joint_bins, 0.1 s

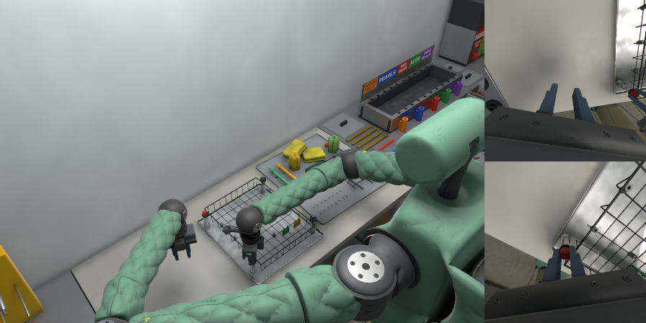R joints 59 10 -85 107 59 -97 48, 545 206 899, 1 0 -100, 72 -70 0, 17. L joints 94 70 -110 117 83 -75 24, 651 414 997, 1 0 -100, -41 -91 -1, 30. Torso joints 789. Base. Camera -216 740 2171, 62 -43 -66, -61 -79 -6

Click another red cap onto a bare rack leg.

128 128 128 128 128 128 128 69 128 128 128 128 128 128 128 69 128 128 128 128
